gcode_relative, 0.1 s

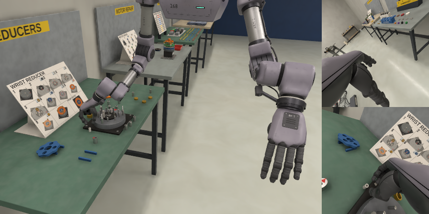R 342 -405 55, 0 0 -100, 42 -91 0, 20, tips 14 29 124, 22 64 125, 5 64 125, -11 40 66, -27 38 60. L 593 425 300, 0 0 -100, -100 0 0, 96, tips 15 12 123, 26 -105 124, 5 -106 125, -16 -106 122, -40 -102 103. Base. Camera 1140 360 692, -81 -36 -46, -42 91 3

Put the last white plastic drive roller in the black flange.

T1 G91 G1 X0.3 Y-0.2 Z-1.0 A-0.1 B-0.2 C-0.2 S20.3
